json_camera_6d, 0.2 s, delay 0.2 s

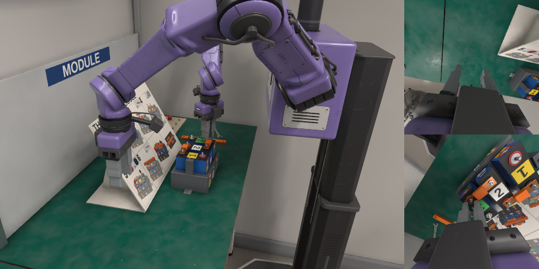R 20 0 1140, -4 89 44, -76 26 -60, 13. L -189 95 758, -3 90 44, 18 -42 89, 46. Base. Camera 1435, 3 -90 -44
{"right": {"position": [0.020, 0.000, 1.140], "rotation": [0.652, 0.360, -0.668, -0.757, 0.264, -0.597], "gripper": 0.013}, "left": {"position": [-0.189, 0.095, 0.758], "rotation": [-0.984, -0.100, 0.147, 0.176, -0.425, 0.888], "gripper": 0.046}, "base": [0.000, 0.000, 0.000]}

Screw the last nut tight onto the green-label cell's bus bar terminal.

{"right": {"position": [0.022, 0.001, 1.139], "rotation": [0.556, 0.385, -0.736, -0.830, 0.220, -0.513], "gripper": 0.008}, "left": {"position": [-0.189, 0.095, 0.758], "rotation": [-0.984, -0.100, 0.147, 0.176, -0.425, 0.888], "gripper": 0.046}, "base": [0.000, 0.000, 0.000]}
